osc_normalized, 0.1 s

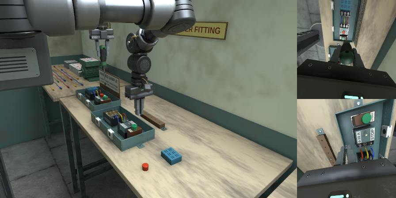R 457 -61 908, 0 0 -100, -100 -7 0, 8. L 426 259 1112, 1 1 -100, 100 -5 1, 34. Camera 73 -736 1272, 50 78 -36, 85 -53 2

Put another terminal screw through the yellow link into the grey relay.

[-0.106, 0.018, 0.002, 0.000, 0.000, 0.000, 0.99, 0.000, 0.000, 0.000, 0.000, 0.000, 0.000, 0.99]
